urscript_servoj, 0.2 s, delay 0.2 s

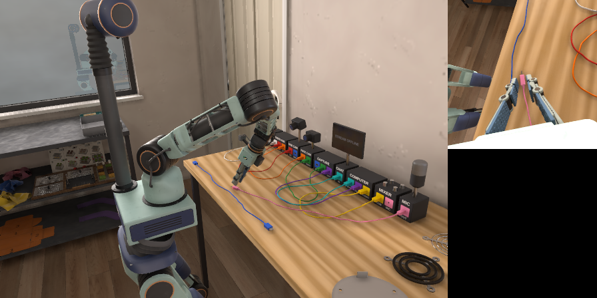R joints 47 59 67 120 -35 46 -79, 381 162 53, -23 44 -87, 89 46 0, 23. Torso joints 387. Base. Camera -168 -969 685, 37 85 -36, 91 -42 -6
servoj([0.8136, 1.0276, 1.1752, 2.0878, -0.6071, 0.7945, -1.3833])
rq_move(213)
set_torso([0.387])
set_base([0.000, 0.000, 0.0000])

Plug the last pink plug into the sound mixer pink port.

servoj([0.8165, 1.0285, 1.1640, 2.0993, -0.6047, 0.7670, -1.3627])
set_base([0.000, 0.000, -0.0001])
